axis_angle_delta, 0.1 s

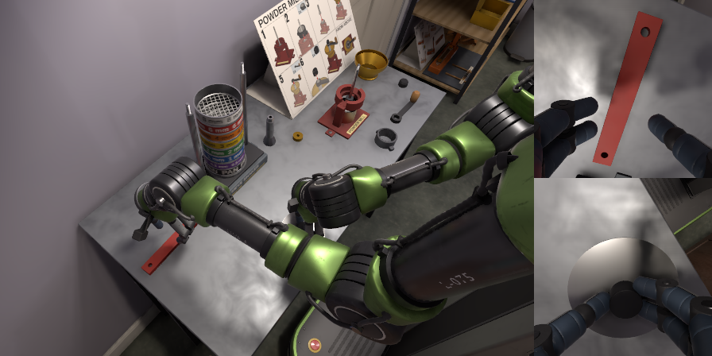R 323 80 49, 0 0 -100, -86 51 0, 18, tips 0 -18 144, 12 17 146, -12 18 147. L 548 281 62, 0 0 -100, 97 26 0, 44, tips 0 31 146, 12 -30 147, -12 -30 147. Base. Camera 170 432 785, 34 -45 -82, -78 -62 2

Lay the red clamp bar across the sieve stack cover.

right position: 0.5 -0.2 5.8; gripper: 0.3; thumb: 0.0 1.3 -0.5; index: 0.0 -1.1 -0.4; middle: 0.0 -1.2 -0.4
left position: 0.0 0.0 0.0; gripper: 4.4; thumb: 0.0 0.0 0.0; index: 0.0 0.0 0.0; middle: 0.0 0.0 0.0
base: 0.0 0.0 0.0
